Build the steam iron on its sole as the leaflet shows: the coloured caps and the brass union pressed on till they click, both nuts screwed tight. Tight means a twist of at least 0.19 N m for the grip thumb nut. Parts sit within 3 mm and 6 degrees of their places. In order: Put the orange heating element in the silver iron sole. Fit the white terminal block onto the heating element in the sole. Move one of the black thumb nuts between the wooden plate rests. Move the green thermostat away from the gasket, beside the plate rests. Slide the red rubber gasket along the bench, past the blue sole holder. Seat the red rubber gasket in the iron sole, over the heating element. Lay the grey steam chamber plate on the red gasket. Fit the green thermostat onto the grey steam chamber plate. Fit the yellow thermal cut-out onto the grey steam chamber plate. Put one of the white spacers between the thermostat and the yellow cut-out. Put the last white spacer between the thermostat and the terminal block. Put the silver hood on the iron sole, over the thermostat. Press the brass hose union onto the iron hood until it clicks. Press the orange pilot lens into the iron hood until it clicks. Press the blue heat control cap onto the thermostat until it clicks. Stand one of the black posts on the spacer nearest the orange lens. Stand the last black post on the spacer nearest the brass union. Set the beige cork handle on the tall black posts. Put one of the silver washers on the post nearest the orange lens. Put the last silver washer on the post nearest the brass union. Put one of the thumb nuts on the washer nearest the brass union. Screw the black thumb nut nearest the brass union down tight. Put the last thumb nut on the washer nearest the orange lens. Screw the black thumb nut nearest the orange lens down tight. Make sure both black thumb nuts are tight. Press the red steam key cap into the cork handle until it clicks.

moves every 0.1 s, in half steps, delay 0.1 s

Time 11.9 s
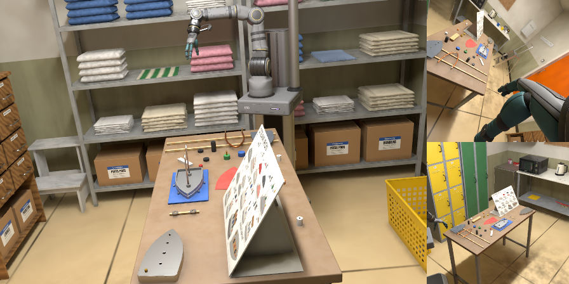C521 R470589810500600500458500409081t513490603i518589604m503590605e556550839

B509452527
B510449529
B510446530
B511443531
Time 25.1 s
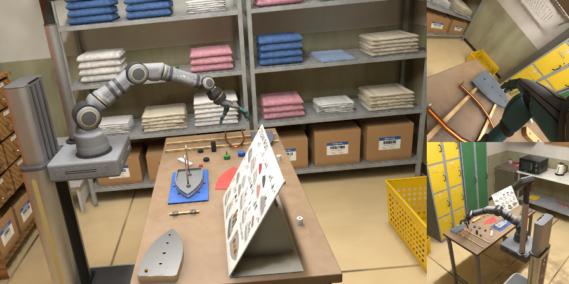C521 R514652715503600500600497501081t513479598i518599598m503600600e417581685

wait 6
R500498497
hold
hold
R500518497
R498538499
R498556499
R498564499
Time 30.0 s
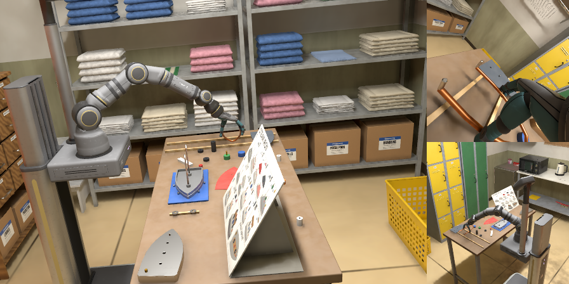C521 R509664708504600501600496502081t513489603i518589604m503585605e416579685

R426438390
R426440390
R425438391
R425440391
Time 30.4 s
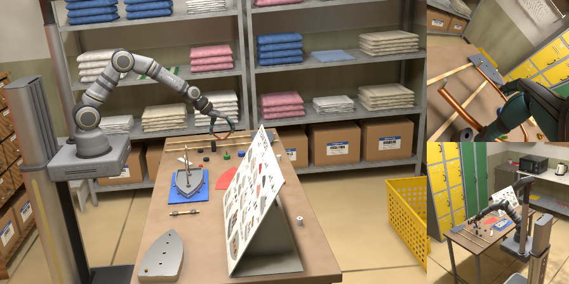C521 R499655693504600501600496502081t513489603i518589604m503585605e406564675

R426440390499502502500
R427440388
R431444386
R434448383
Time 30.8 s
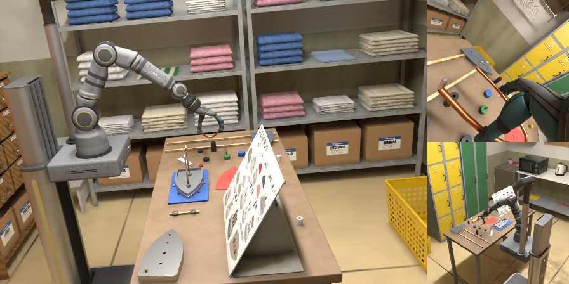C521 R487646676504600501600496501081t513489603i518589604m503585605e394555663

R439456377
R443462373
R450472368
R455480365
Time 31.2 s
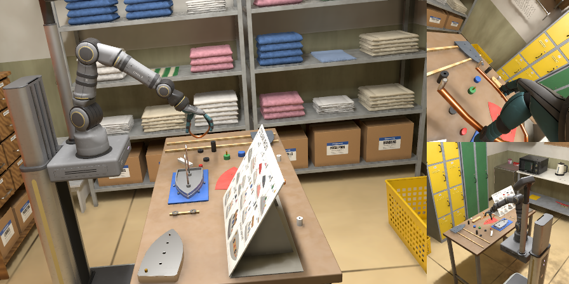C521 R476637655504600500600496501081t513489603i518589604m503585605e381550656

R462488363
R466492361
R469496363
R471500373
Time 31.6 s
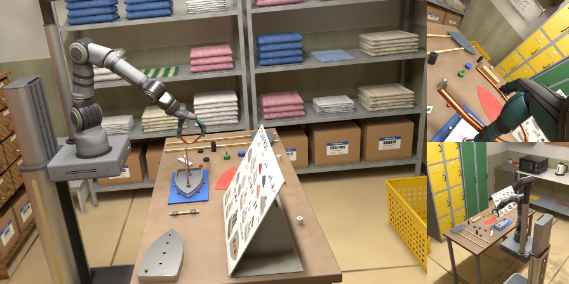C521 R469635633503600500600497501081t513489603i518589604m503585605e378550653

R478512402
R486520436
R493520468
hold
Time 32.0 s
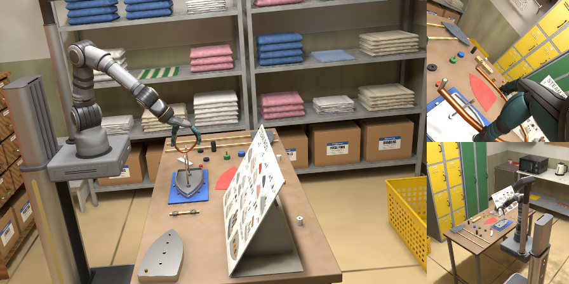C521 R465636616504600500600496501081t513489603i518589604m503585605e379551647

hold
hold
hold
hold
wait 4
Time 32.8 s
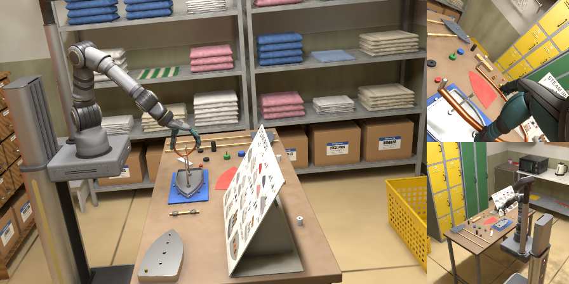C521 R465638614503600500600497501081t513489603i518589604m503585605e379552645

Rt500510502i499495501m501494500
hold
hold
hold
hold
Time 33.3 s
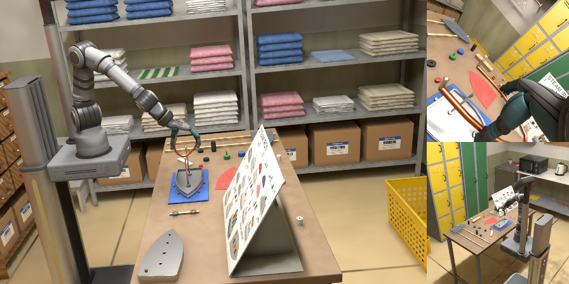C521 R465638614503600500600497501081t513490603i517589604m504585605e379552645

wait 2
R503520497
R504542495
R504568495500498500500
R503582497t498508502i500494502m500493501
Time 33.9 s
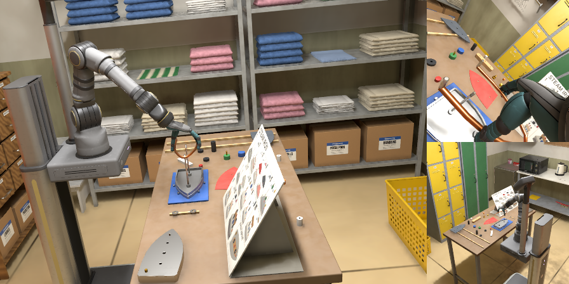C521 R465640614503600500600497501081t513490603i517589603m504586605e380552644

R501592498
R501594498
R500582500
R500566500
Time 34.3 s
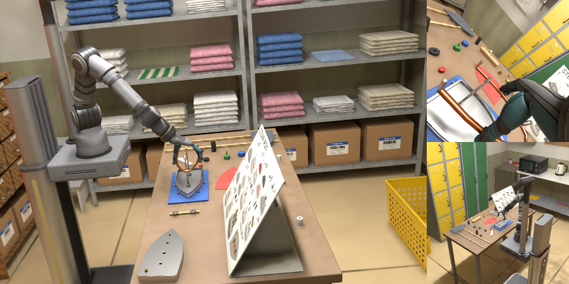C521 R466654614503600500600497502081t512488602i517588604m504585606e384557635

R500540500t501511503i500496501m500495500
hold
hold
hold
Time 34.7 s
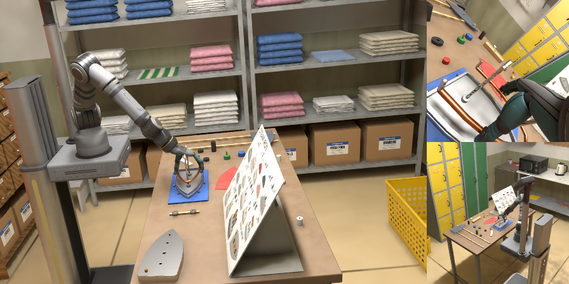C521 R466663614503600500600497502081t512488603i518588604m503585605e385561627

hold
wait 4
R500510500
R500520500
R500528500
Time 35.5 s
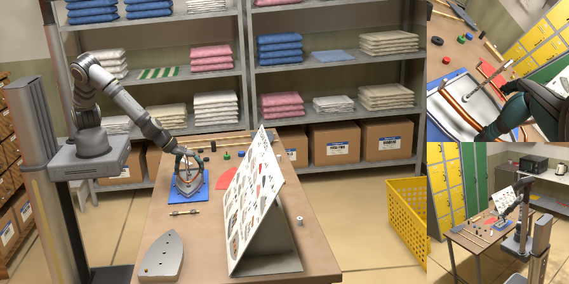C521 R466663614503600500600497502081t512489603i518588604m503585605e385562626

R500526500t500507502i500496501m500496501
R500518500t500502500i500499500m500499500
Rt500499500i500501500m500501500
Rt500499500i500502499m500501500
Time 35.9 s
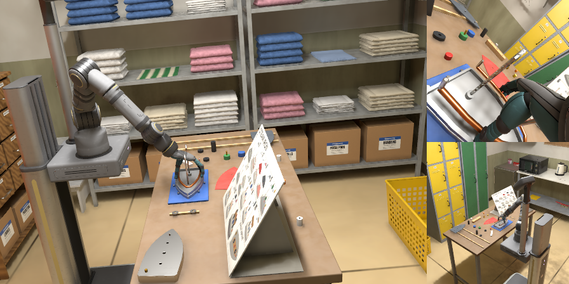C521 R465667614503600500600497502081t512488603i518589604m503585606e385565622

Rt500497499i500504498m500504500
R500488500t500495498i500506497m500507498
R500476500t500498499
R500466500i500502499
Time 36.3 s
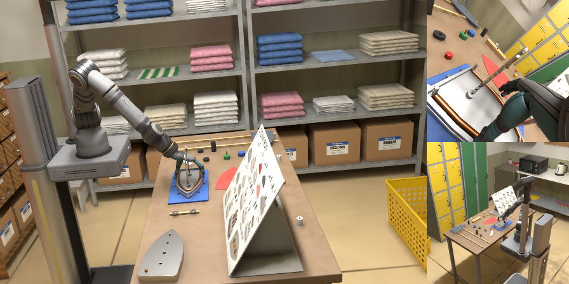C521 R465667614503600500600497502081t513485601i518593602m503589605e385565621

R502466501t500502500i500499501
R502474501i500497502
Rt500501500
hold
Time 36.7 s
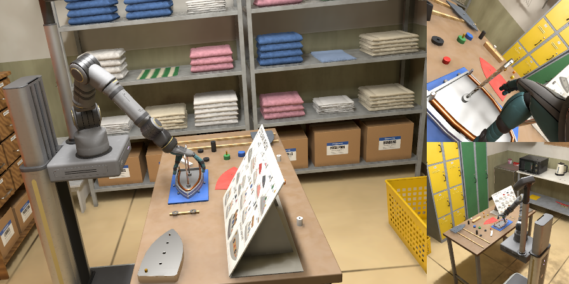C521 R465663614504600500600496502081t513485601i518595601m503593604e385561627

hold
hold
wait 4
R520500504t500505502i500495502m500495501
R539500507500500503500
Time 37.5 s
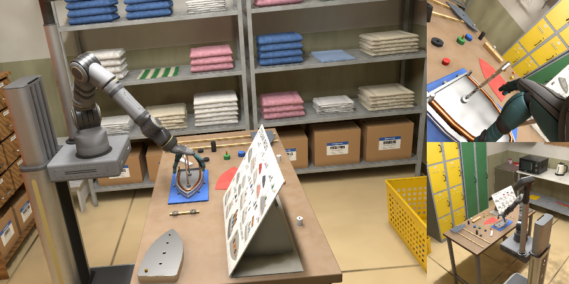C521 R465662614504600500600496502081t513486601i518592603m503593604e385561628

R558500510
R565500510499500504500t500503501i500498501m500497501
R567500510499500504500t500502501i500495501m500493501
R567502510i500493501
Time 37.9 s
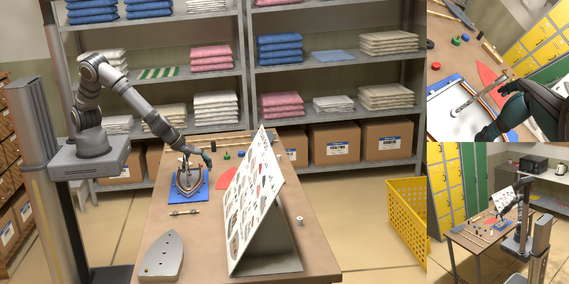C521 R473662615502600500600498502081t513491603i518587605m503588605e392562630

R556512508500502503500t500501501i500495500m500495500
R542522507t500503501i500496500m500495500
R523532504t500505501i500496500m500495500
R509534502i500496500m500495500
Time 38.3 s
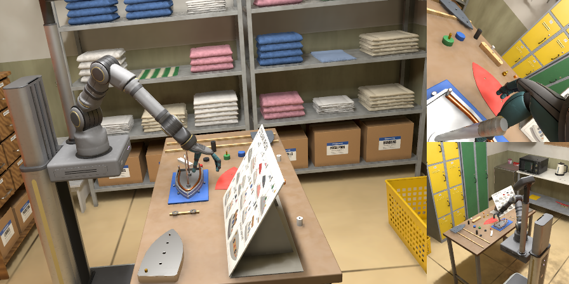C521 R482664616500600500600500501074t513493604i517580606m503579605e400565634

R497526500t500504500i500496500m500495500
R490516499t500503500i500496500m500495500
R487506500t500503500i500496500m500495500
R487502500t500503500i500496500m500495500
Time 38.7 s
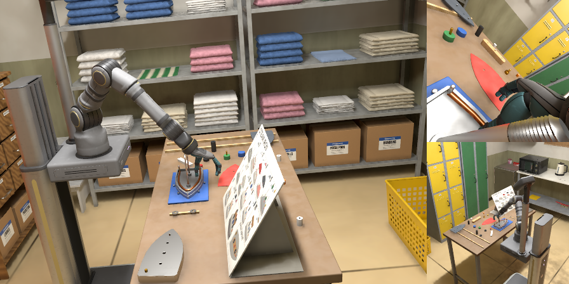C521 R482668617500600500600500501063t513498605i517574606m504573605e402568631

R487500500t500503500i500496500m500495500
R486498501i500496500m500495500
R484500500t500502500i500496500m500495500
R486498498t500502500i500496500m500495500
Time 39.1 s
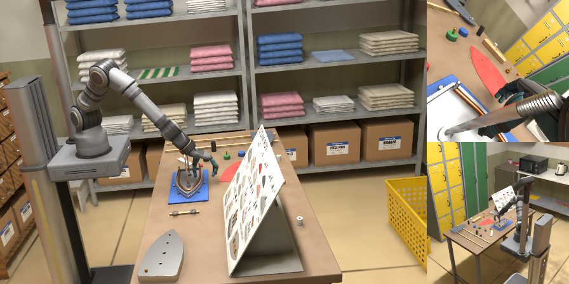C521 R480668617500600500600500501054t513502605i517569606m504567605e400567630

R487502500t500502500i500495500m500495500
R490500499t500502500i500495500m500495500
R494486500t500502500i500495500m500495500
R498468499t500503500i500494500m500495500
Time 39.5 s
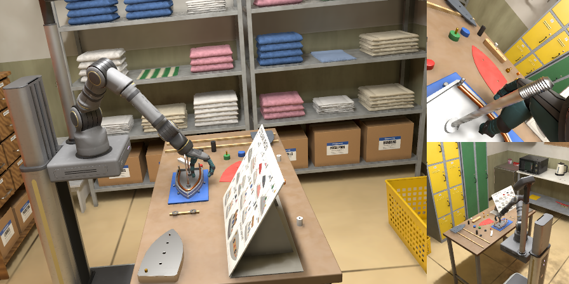C521 R478668617500600500600500501046t513504605i517564606m504561605e398567629

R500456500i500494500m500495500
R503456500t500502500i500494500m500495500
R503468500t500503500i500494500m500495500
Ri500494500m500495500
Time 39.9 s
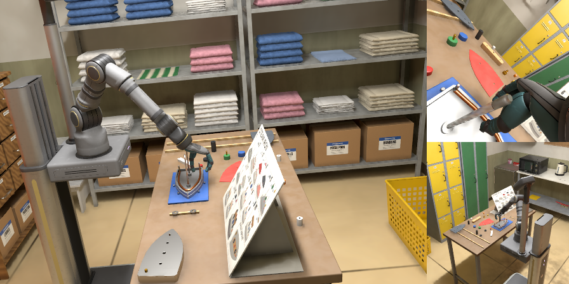C521 R478662617500600500600500501037t513507605i517557606m504555605e397564633

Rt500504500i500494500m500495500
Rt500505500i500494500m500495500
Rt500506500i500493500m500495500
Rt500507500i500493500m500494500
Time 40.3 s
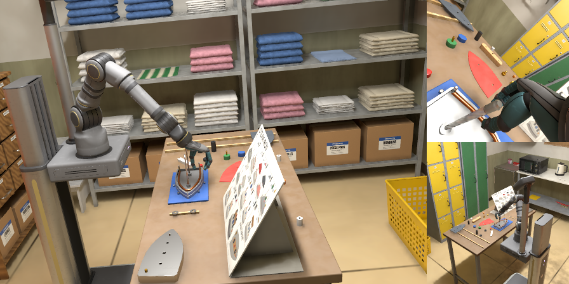C521 R478661617500600500600500501025t513511605i517549606m504549606e397563634

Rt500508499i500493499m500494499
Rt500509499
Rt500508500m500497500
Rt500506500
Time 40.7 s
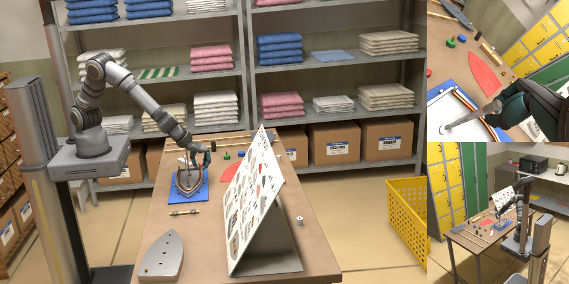C521 R478661617500600500600500501011t513519604i517542605m504543605e397563634

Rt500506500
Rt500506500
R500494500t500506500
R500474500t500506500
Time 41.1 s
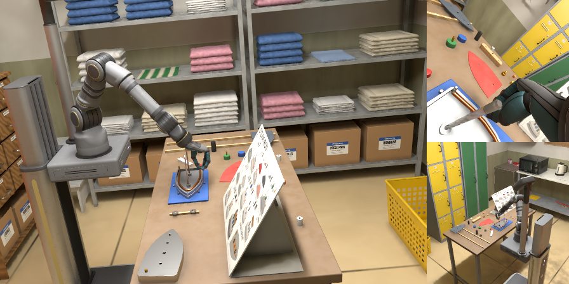C521 R478661617500600500600500501001t513528605i517542605m504541605e397563634

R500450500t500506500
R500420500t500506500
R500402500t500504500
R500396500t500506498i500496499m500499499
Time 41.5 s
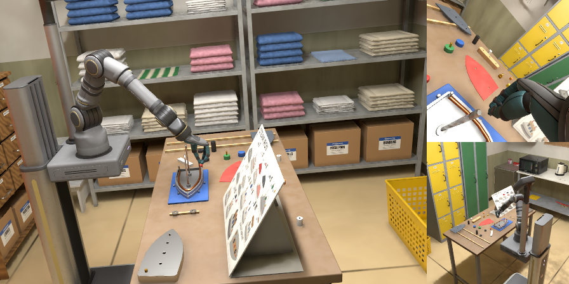C521 R478653617500600500600500501000t513533605i517543605m504541605e395560638

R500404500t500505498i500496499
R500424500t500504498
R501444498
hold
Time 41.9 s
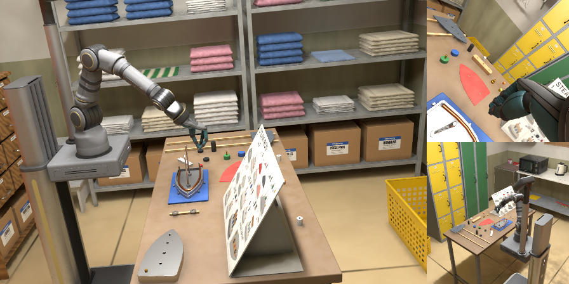C521 R478639617500600500600500501000t513534605i518542605m504541605e390555644

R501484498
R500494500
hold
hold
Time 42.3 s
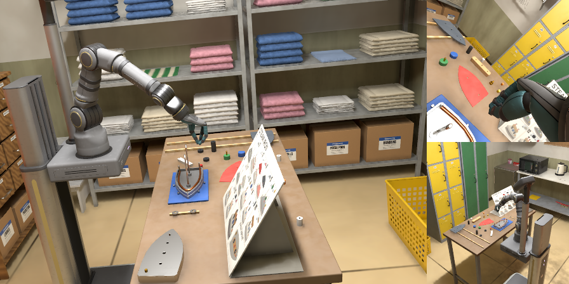C521 R478635617500600500600500501000t513534604i518542605m504541605e389555646

hold
Rt500502499i500501500m500501500
Rt500490502i501514503m500506502
Rt500475503i501532503m499523505
Rt501466501i500541500m500540502
Rt501468498m500537499
Rt500477496
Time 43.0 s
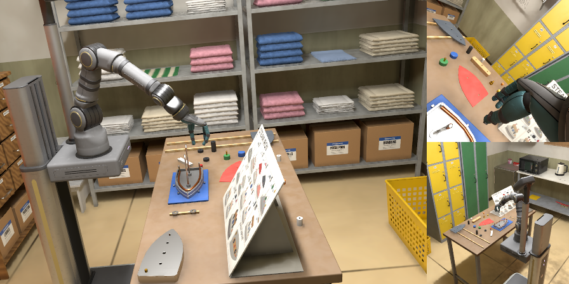C521 R478635617500600500600500501041t513512607i519569609m503563609e389555646

Ri500510497m500511497
Ri500506498m500507498
Rt500501501i500501500m500502499
R499482504500496500500t500508501i500493501m500494500
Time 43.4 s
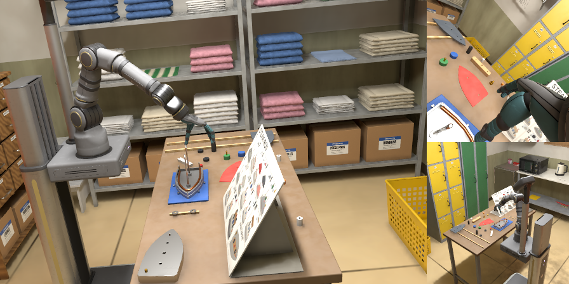C521 R478635617500600500600500501081t513490604i518587605m503587606e389555646

R495460515500492500500t500512501i500488501m500488500
R485468542500482500500t500511501i500489500m500488500
R472500579500470500500t500509500i500491499m500489500
R462534607500458500500i500491500m500488500
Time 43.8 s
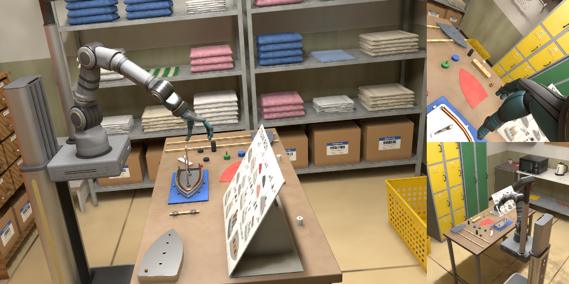C521 R478632618500600500600500503068t513498605i518578606m503580605e387553647

R456554620500452500500t500502498i500489500m500488500
R455562624502448501500t500507499i500495500m500495500
R453564626502448501500t500511500i500495500m500495500
R455566624502450501500t500503500i500497499m500498499
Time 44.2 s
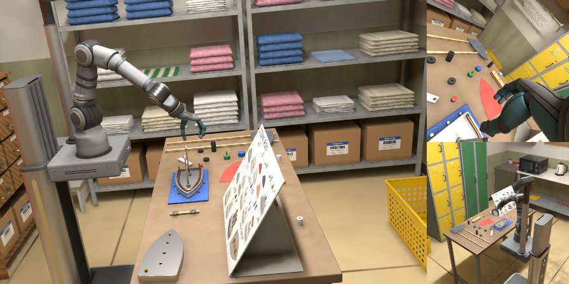C521 R471638637500600500596500529045t513507604i518565606m503565606e383552650

R454568621500454500500i500499500m500499500
R461582601500460500500t500503500i500499500m500498500
R472600573500468500500i500498500m500499500
R484602544502480501500t500501500i500499500
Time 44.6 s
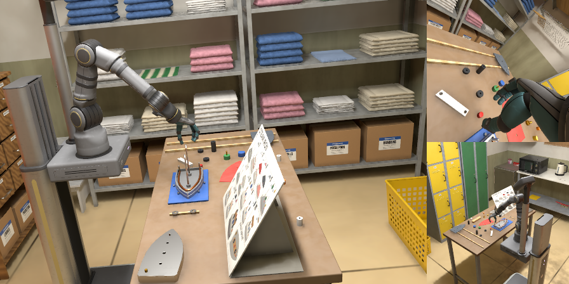C521 R464649656500600500585500552039t513512605i518563605m503563605e384552651

R493588520t500501500e557532461
R496560507t500505500i500497500m500498500
Rt500503500i499500500m500499500
Ri500501500
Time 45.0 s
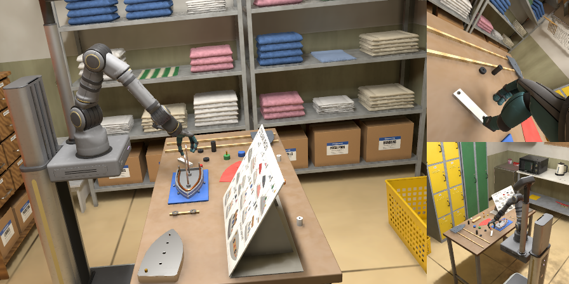C521 R462662661500600500580500560035t513514605i518562605m503562605e393556645

Rm500501500
hold
hold
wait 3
R500514500
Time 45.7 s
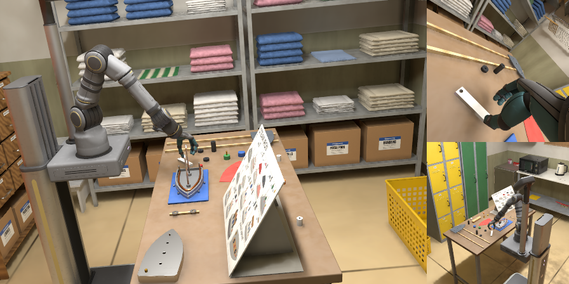C521 R461665661500600500580500560032t513517605i518562605m503562605e394557644

R499528502
R499540502
R500546500
R500542500
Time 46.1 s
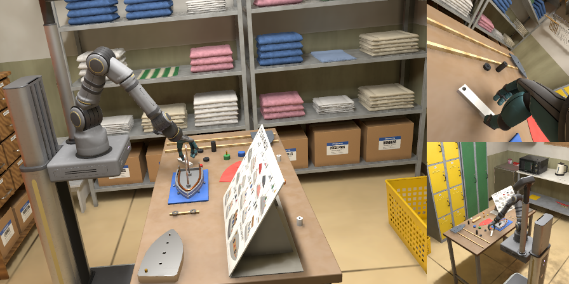C521 R461669662500600500580500560032t513517605i518562605m503562605e396559642

R500536500
R500524500
hold
hold
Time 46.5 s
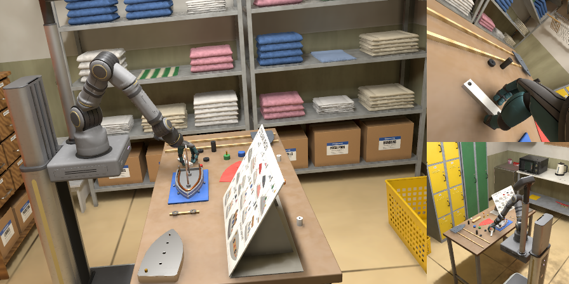C521 R461675662500600500580500560032t513517605i518562605m503562605e399563637

Rt500503500i500497500m500497500
Rt500505500i500495500m500495500
Rt500505500i500495500
Rt500505500i500495500m500495500
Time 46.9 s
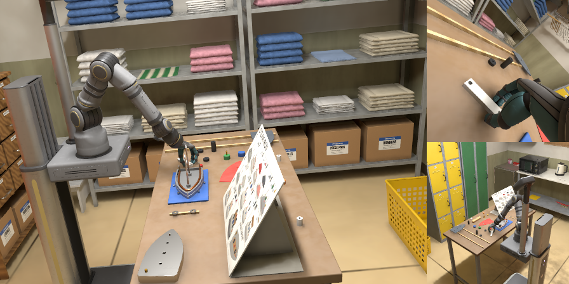C521 R461675662500600500580500560025t513521605i518559605m503558605e399563637

Rt500504500i500495500m500495500
Rt500504500i500495500m500495500
Rt500504500i500494500m500495500
Rt499500500i500494500m500497500
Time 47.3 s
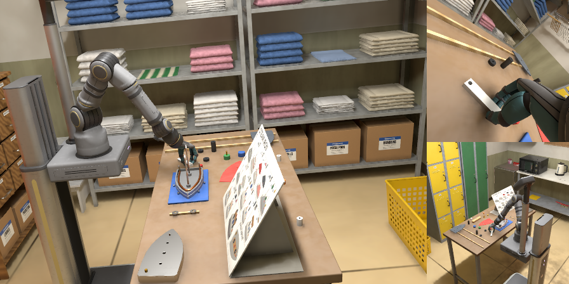C521 R461675662500600500580500560016t513525605i518553606m503553605e399563637

Rt500507498i500495498m500498499
Rt501516495i499492496m500497498
Rt502523492i499489495m500495497
Rt502521492
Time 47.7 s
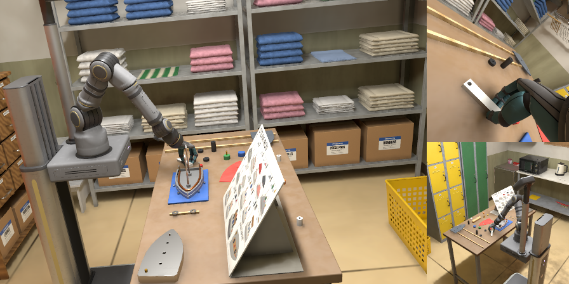C521 R461675662500600500580500560013t513526604i518551605m503552605e399563637

Ri500487495m500493497
hold
Rt502519493
hold
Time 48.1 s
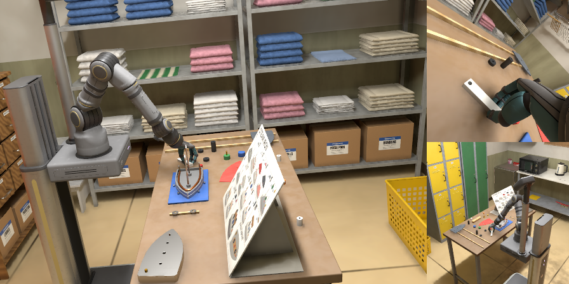C521 R461675662500600500580500560013t513527604i518552605m503552605e399563637

hold
R501480498500504500500
R501460498500510500500
R504448493500524500500
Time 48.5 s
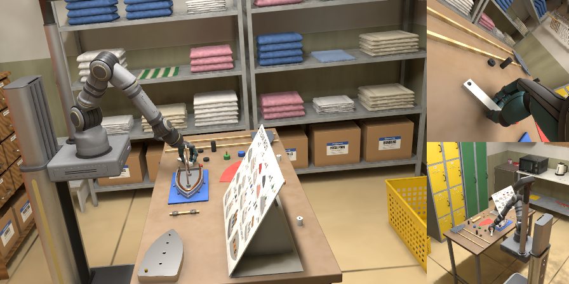C521 R461674662500600500581500559013t513527604i519551605m503552605e399563637

R505448488500536500500
R506458481500546500500
R507464480500550500500
R507472477499552502500
